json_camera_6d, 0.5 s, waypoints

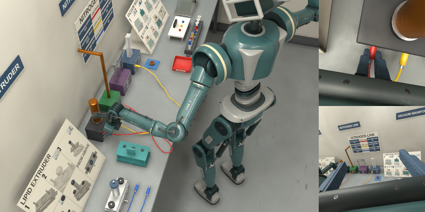R 516 -695 1662, -100 2 9, 4 -78 62, 110. L -257 132 1766, -30 54 79, 28 -74 61, 12. Base. Camera 1497, -1 -64 -77
{"right": {"position": [0.516, -0.695, 1.662], "rotation": [-0.083, -0.619, -0.781, 0.039, -0.785, 0.618], "gripper": 0.110}, "left": {"position": [-0.257, 0.132, 1.766], "rotation": [-0.912, -0.403, -0.075, 0.277, -0.742, 0.610], "gripper": 0.012}, "base": [0.000, 0.000, 0.000]}

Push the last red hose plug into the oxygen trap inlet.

{"right": {"position": [0.516, -0.695, 1.662], "rotation": [-0.083, -0.620, -0.781, 0.039, -0.785, 0.619], "gripper": 0.110}, "left": {"position": [-0.255, 0.131, 1.765], "rotation": [-0.912, -0.402, -0.075, 0.277, -0.742, 0.610], "gripper": 0.026}, "base": [0.000, 0.000, 0.000]}
